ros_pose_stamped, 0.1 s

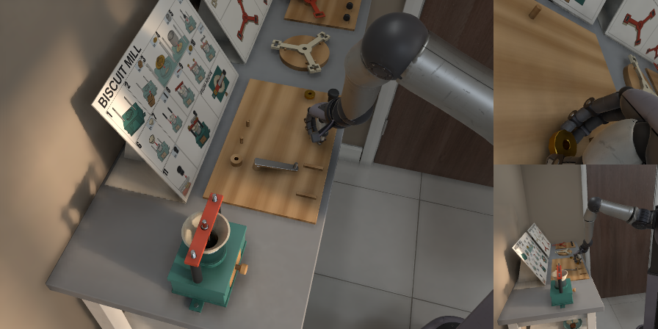R 131 -594 23, 0 0 -100, -14 -99 0, 21, tips 13 21 105, 20 55 105, 5 54 106, -9 34 51. Base. Camera 668 -31 893, -32 -52 -79, -85 53 -1
pose: {position: {x: 0.1308, y: -0.5936, z: 0.0225}, orientation: {x: -0.998, y: 0.069, z: -0.002, w: 0.001}}
gripper: {position: 0.0208}
thumb: {thumb_x: 0.0134, thumb_y: 0.0210, thumb_z: 0.1046}
index: {index_x: 0.0197, index_y: 0.0545, index_z: 0.1049}
middle: {middle_x: 0.0052, middle_y: 0.0541, middle_z: 0.1056}
ring: {ring_x: -0.0087, ring_y: 0.0337, ring_z: 0.0509}
base: {forward: 0.0000, left: 0.0000, turn_left: 0.000}

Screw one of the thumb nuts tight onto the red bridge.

pose: {position: {x: 0.1385, y: -0.5892, z: 0.0366}, orientation: {x: -0.998, y: 0.062, z: -0.002, w: 0.002}}
gripper: {position: 0.0061}
thumb: {thumb_x: 0.0139, thumb_y: 0.0332, thumb_z: 0.1016}
index: {index_x: 0.0190, index_y: 0.0500, index_z: 0.1036}
middle: {middle_x: 0.0050, middle_y: 0.0477, middle_z: 0.1033}
ring: {ring_x: -0.0087, ring_y: 0.0337, ring_z: 0.0492}
